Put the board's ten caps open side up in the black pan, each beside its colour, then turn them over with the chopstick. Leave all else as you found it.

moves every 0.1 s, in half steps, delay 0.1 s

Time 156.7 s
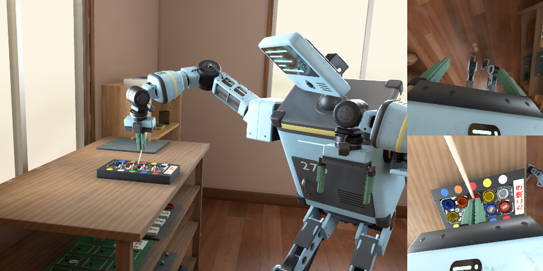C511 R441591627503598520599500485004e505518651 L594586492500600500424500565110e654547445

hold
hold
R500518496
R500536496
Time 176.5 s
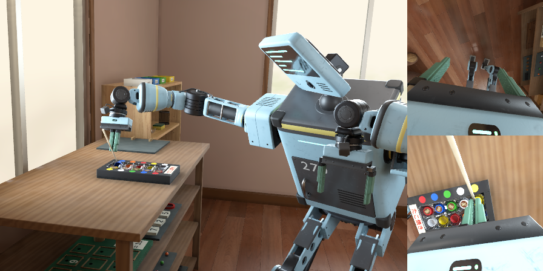C511 R417590617494592460401500515004e495549654 L594586492500600500424500565110e654547445

R507496548482500504500
R505512535487500501500
R502520514494500501500
R500512491500500500500
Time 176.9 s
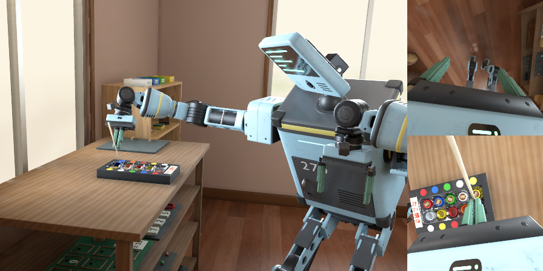C511 R418591624493587451401500515004e497561658 L594586492500600500424500565110e654547445

R498502477504500498500
R496498471
R496500471
R497506479503500501500
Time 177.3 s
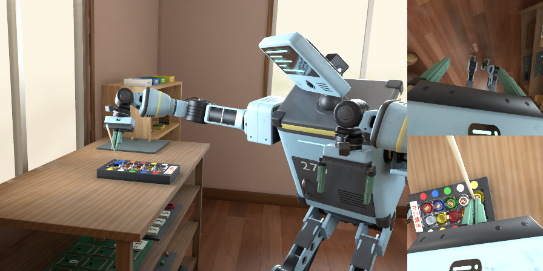C511 R417591618493588452401500515004e496555657 L594586492500600500424500565110e654547445

R498512486506500499500
R498510492508500498500
R499504494506500499500e499478494
R504492494511500499500e499474494
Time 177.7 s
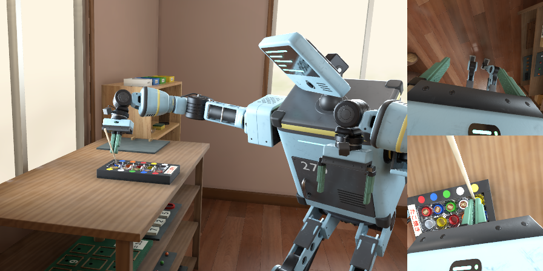C511 R417593616494590457401500515004e496551655 L594586492500600500424500565110e654547445

R511484495519500498500
R532486488520500495500e506510508
R551492481518500496500e506562522
R544498482514500498500
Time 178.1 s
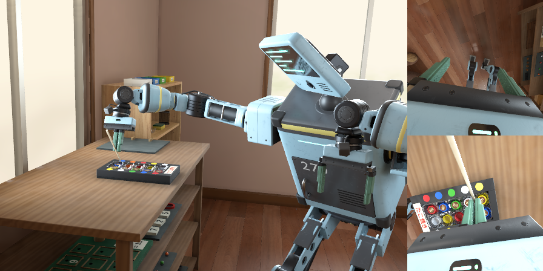C511 R424591613496595470401500515004e497554657 L594586492500600500424500565110e654547445

R530500488511500499500
R517500494
hold
hold
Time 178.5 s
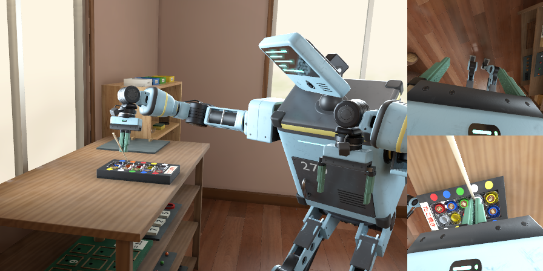C511 R428591612496597474401500515004e497560658 L594586492500600500424500565110e654547445

hold
R501522502
R503540505
R500542504502500499500
R500528500504500500500
